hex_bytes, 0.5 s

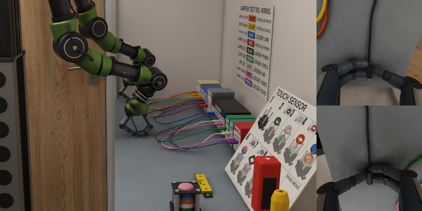R -75 530 1687, 1 100 1, 99 -1 14, 6, tips 0 -12 125, 12 11 128, -12 12 128. L -126 530 2263, 0 100 1, -100 0 -7, 6, tips 0 13 126, 12 -10 128, -12 -11 128. Base. Camera 527, 0 23 97, 100 -1 0

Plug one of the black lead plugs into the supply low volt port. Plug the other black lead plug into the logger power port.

80F7FF7D7800800800C9E8007518568008A683C80089A83C7F98027E1800800800C958008BE854800758832800751832800800800
